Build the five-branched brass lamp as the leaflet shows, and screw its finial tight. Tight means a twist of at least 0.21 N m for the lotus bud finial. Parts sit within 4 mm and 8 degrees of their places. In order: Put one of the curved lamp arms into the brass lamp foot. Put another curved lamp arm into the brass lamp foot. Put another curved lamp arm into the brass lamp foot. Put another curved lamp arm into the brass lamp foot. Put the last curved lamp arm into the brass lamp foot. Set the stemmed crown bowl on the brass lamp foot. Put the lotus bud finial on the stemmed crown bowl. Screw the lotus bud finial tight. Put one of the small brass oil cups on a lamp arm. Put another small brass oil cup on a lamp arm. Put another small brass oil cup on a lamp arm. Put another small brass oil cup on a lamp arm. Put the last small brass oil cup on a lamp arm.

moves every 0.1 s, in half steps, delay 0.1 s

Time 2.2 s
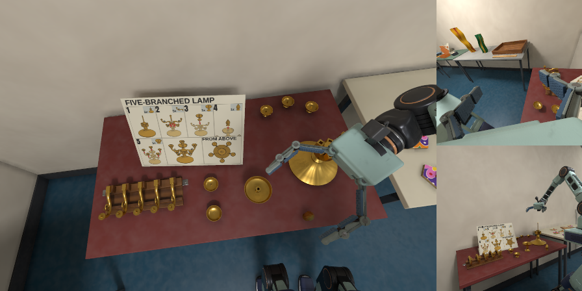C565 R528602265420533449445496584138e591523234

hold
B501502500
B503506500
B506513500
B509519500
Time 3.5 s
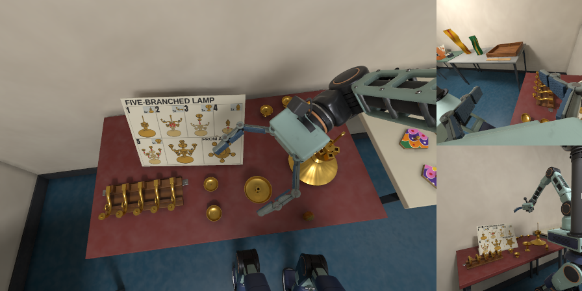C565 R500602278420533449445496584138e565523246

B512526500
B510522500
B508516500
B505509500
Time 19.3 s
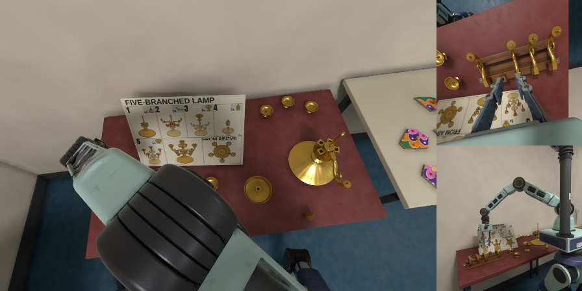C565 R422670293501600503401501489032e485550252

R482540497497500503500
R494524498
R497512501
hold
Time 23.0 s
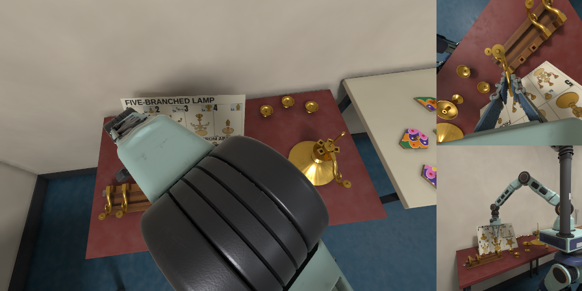C565 R450659302498600499411499546011e499538253

R617472543499556497500
R617474543501554498500
R616478544501552498500
R620478544501554498500
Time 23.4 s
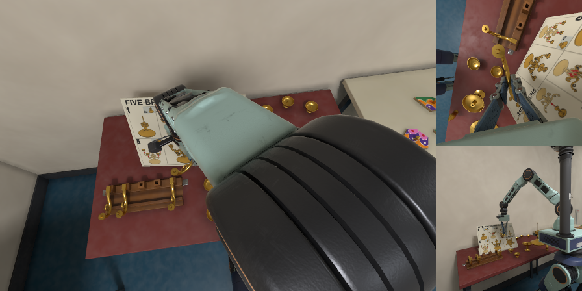C565 R475654312498600500437499578011e509531252

R617480541499552497500
R619482541499552497500
R618484539500552500500
R620484537500554500500
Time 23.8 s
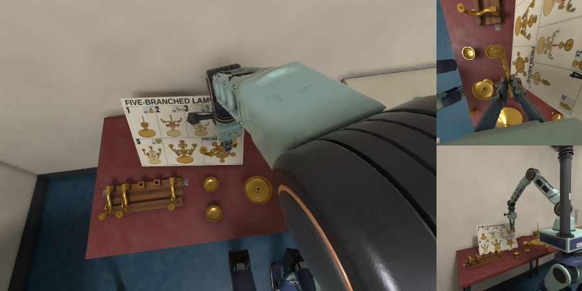C565 R500650322499600499472500596011e518528253

R623486534501554498500
R624490532501554498500
R623490530501554498500
R623492528501554498500
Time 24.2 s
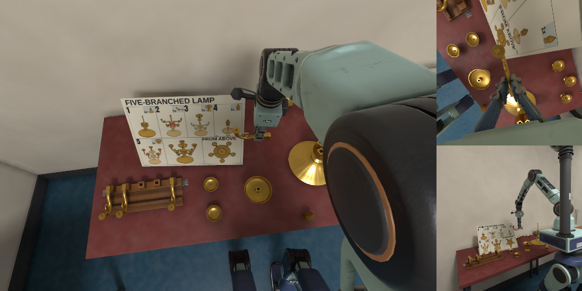C565 R527647329499600500513500599011e525528256

R624496526500554500500
R623502522500552500500
R624506518501552498500
R618516512501548498500
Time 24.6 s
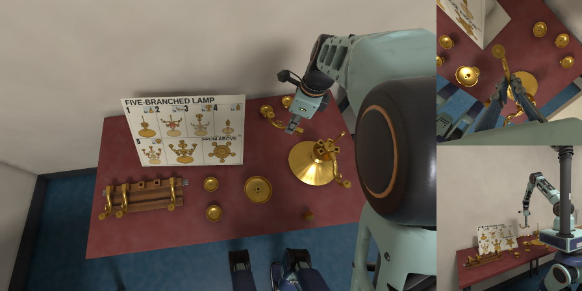C565 R554647335499600500551501586011e533531262

R608524504503542499500
R578528497502528501500
R549526490500516500500
R524520491501506498500
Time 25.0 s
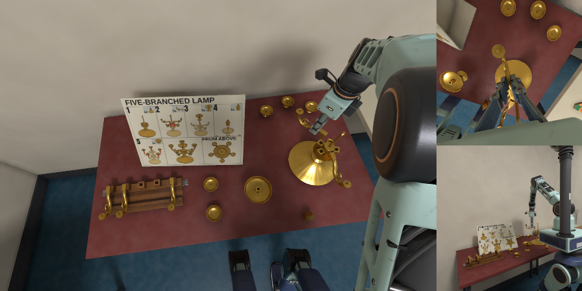C565 R574652336498600500572501569011e541536268

R509512492
hold
R500500500
hold
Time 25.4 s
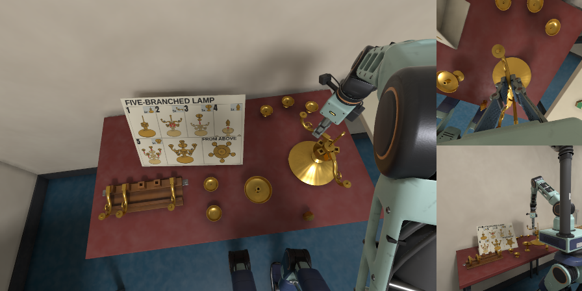C565 R576655334499600501573500568011e542537269

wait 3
R500498500
hold
hold
R496500499502502501500
R492504500504504501500
R494508500
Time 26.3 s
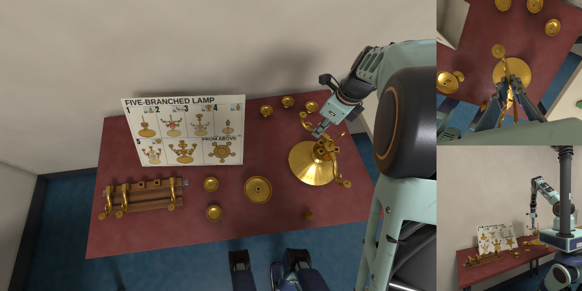C565 R576655334499600501574500567011e542537269

R498514499
R500516500
R500518500
R500520500
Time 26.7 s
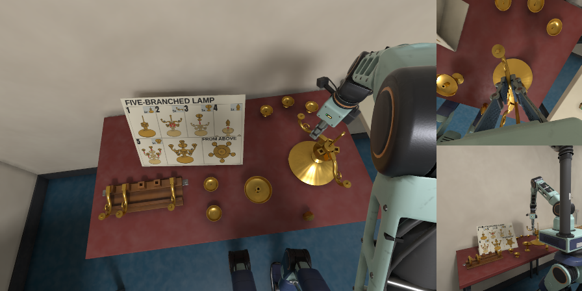C565 R575658334499600502574500567011e542538270

R500520500
R500516500
R500512500
hold
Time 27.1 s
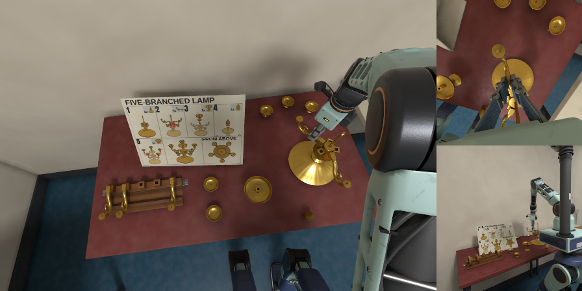C565 R575662334499600502574499567011e542539272

hold
hold
R500500500500500500521
hold
hold
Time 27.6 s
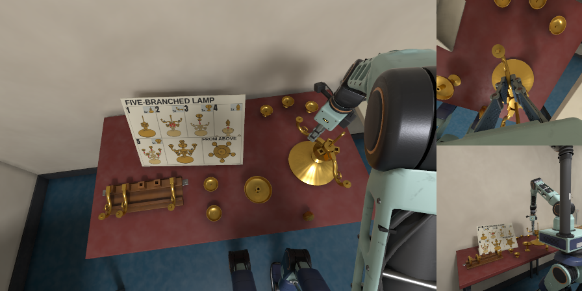C565 R575663335499600502574499567014e542540272

hold
hold
hold
R500490500
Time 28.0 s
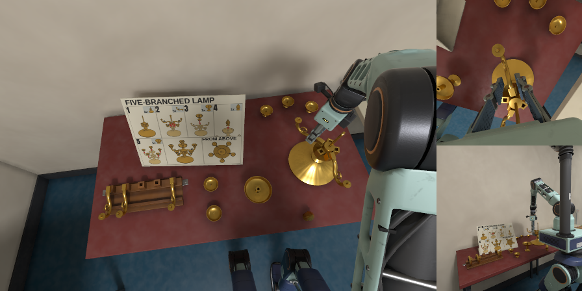C565 R575663334499600502574499567032e542540272

R500474500e504486487
R489452496500490500500
R471434491500476500500
R448434486500458500500
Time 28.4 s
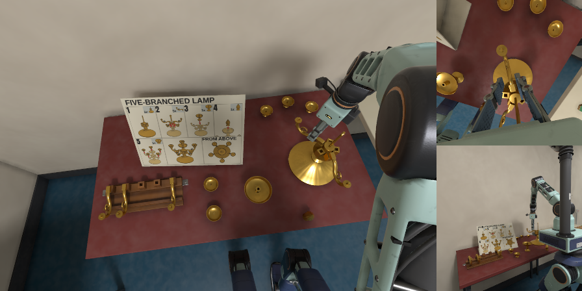C565 R574656334499600502571499571032e542537269

R429448480498440499500
R413464475497430501500
R401476474499428502500
R396488472499430502500
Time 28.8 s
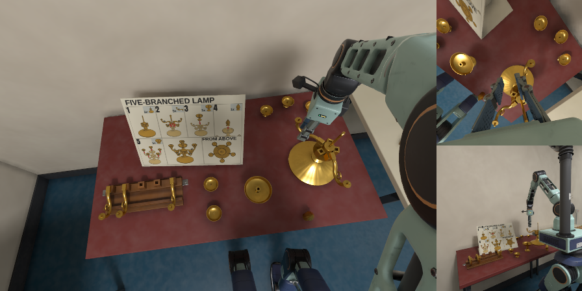C565 R558645329498600502532499595032e539528259

R386498471499430504500
R380508469499436504500
R380516469499442504500
R378524466497444503500
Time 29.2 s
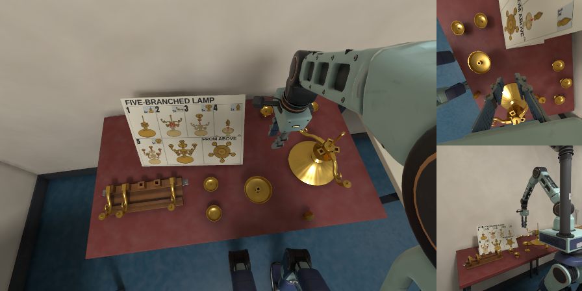C565 R533645322496600500483499598032e534523252

R378528466497446503500
R379532465499444502500
R383534466499444502500
R383536466500442500500
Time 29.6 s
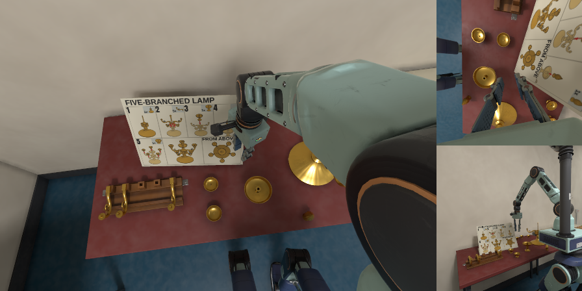C565 R507652314496600497444500583032e527524251

R383536466502440501500
R383536466502440501500
R383538466502440501500
R381542465503438499500
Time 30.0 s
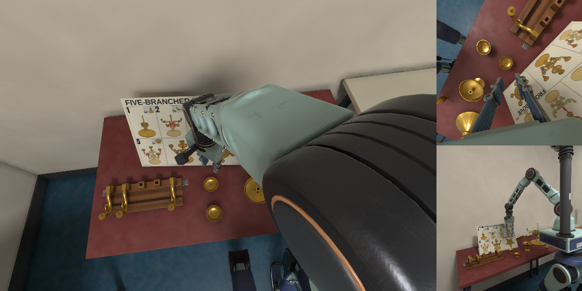C565 R481659306498600497413500550032e517529253

R383546466504438499500
R392548469504442501500
R402550472504446501500
R422546476502458501500
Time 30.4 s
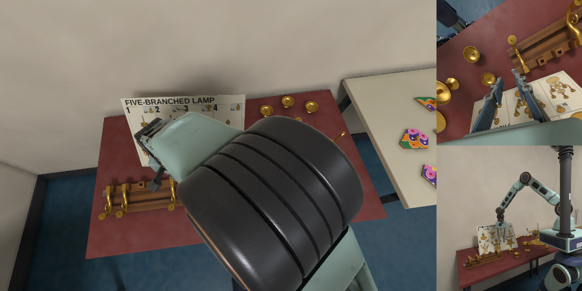C565 R455671298500600499400500502032e501540256

R448538484501472503500
R473528492501486503500
R490518497501494503500
R498508499
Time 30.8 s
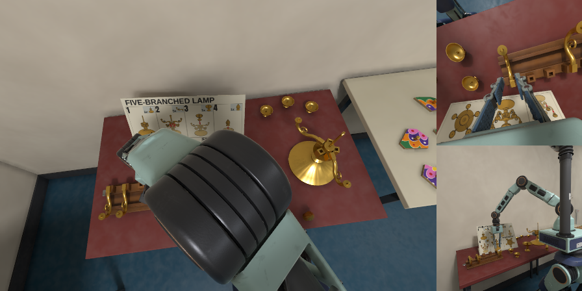C565 R447677296500600500401500488032e496545258

R502504501
hold
hold
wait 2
R498516499
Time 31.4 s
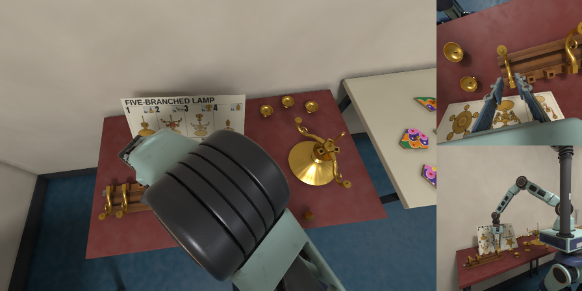C565 R447678296499600500401499488032e496545258

R496532499
R498542499498502499500
R500542500
R500530500
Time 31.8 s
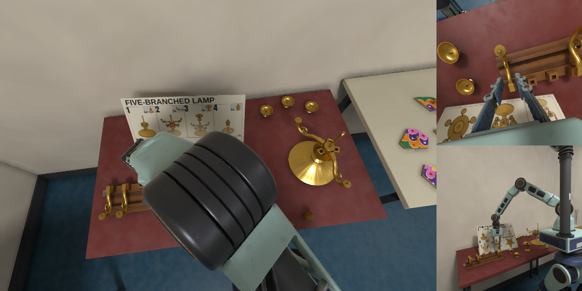C565 R447684296500600499401500489032e494549260

R498516499
hold
hold
R501500498500500500468
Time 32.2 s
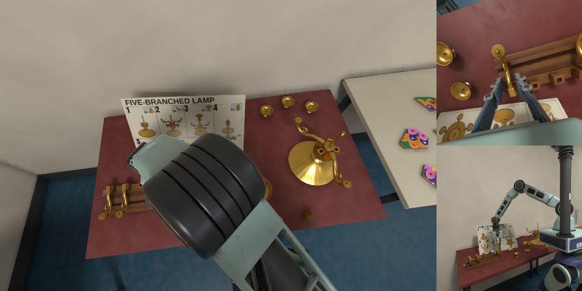C565 R447688296500600499401500489032e492552261

hold
R500500500
hold
hold
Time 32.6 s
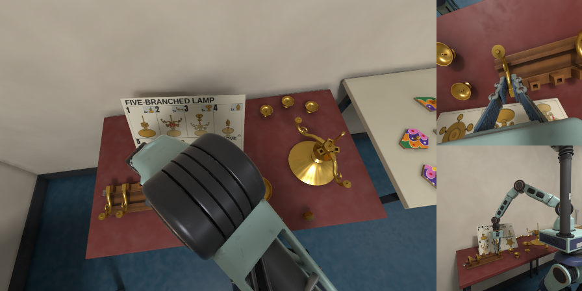C565 R447688295500600499401500489011e492552261

hold
hold
hold
R500486500
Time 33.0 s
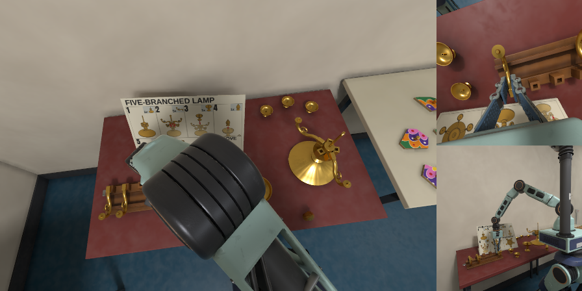C565 R447688296500600499401500489011e492552261

R500474500
R500464500
R501458503
R507450504500496500500
